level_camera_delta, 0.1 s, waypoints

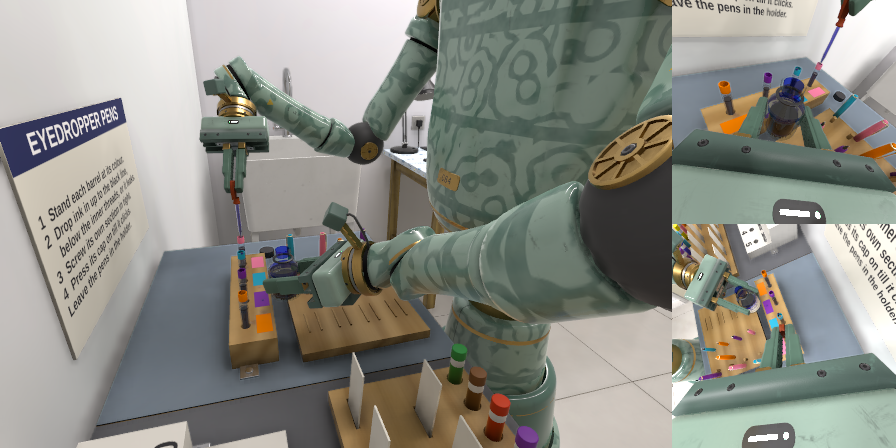R -172 180 597, 5 74 -67, -100 0 -8, 6. L -78 286 476, -84 34 42, 45 -1 89, 46. Base. Camera 367, 0 39 92, 100 0 0

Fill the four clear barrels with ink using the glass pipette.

R500500500500500501499 L501499500500498500490 B500500500
